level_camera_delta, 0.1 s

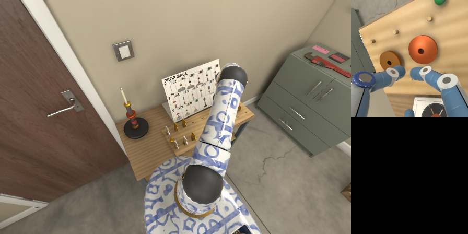R 357 780 660, 41 91 2, -85 38 36, 54, tips 0 -15 147, 9 5 146, -69 40 147. Base. Head -29 54. Camera 867, 0 81 58, 100 0 0

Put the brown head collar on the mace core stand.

R549510523503489489499i500500500m500501500 B500500500 E500500
